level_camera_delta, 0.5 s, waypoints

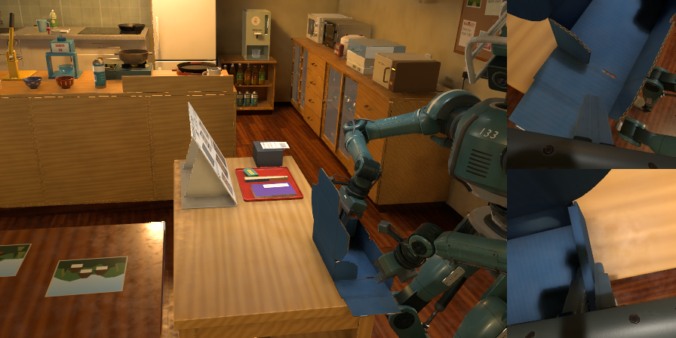R 277 731 1240, -34 94 -5, -15 0 99, 9. L 341 715 972, -25 84 48, 89 0 46, 0. Base. Camera 847, 1 40 92, 100 -3 0

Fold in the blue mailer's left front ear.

R500500501500501500498 L555505525499536500500 B500500500
